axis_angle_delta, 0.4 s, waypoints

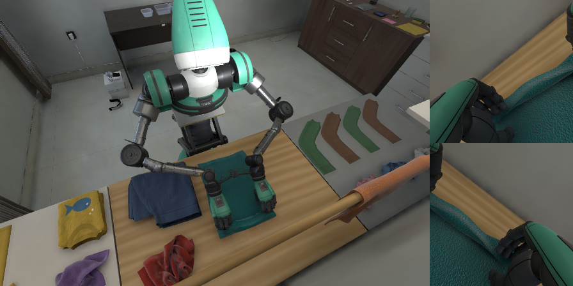R 607 -109 826, 28 -1 -96, 96 -4 28, 28, tips 15 25 124, 21 68 125, 4 68 125, -12 69 122, -28 71 109. L 618 64 830, 28 -2 -96, -96 4 -28, 28, tips 15 -25 124, 21 -68 125, 4 -69 125, -13 -69 122, -28 -71 109. Base. Camera 831 -265 1738, -55 25 -80, 40 92 1

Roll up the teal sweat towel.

right position: -1.3 0.0 -0.1; rotation: 0.05 1.00 0.00 6.6; gripper: 2.9; thumb: 0.0 0.0 0.0; index: 0.0 0.1 0.0; ring: -0.1 -0.1 0.0; little: 0.0 0.0 0.0
left position: -1.3 0.0 -0.2; rotation: 0.04 1.00 0.00 6.6; gripper: 2.8; thumb: 0.0 0.0 0.0; middle: 0.1 0.0 0.0; ring: 0.0 0.1 0.0; little: 0.0 0.1 0.0
base: 0.0 0.0 0.0
